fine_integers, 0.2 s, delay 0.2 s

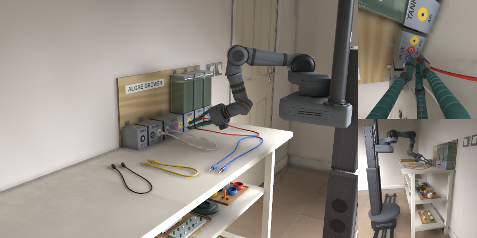R 644 34 926, 90 8 -43, -14 -88 -45, 16. Base. Camera -341 1592 1414, 55 -80 -24, -83 -56 -1
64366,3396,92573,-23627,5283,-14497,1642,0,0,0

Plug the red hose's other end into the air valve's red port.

66252,4121,92195,-23687,6453,-14871,0,0,4,1
